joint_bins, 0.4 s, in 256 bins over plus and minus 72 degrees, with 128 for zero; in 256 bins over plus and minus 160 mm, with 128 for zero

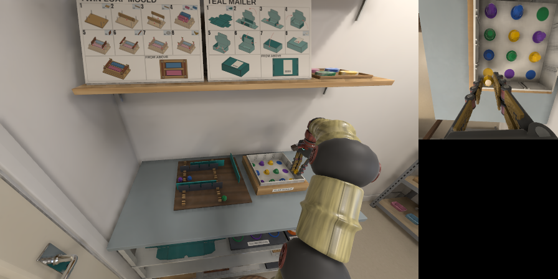R joints 49 19 19 72 0 71 47, 454 -491 111, 0 1 -100, 99 -12 0, 26. Torso joints 36. Base. Camera 60 158 707, 79 -26 -56, -31 -95 0

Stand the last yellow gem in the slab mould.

128 129 131 130 128 122 128 36 128 128 128 128
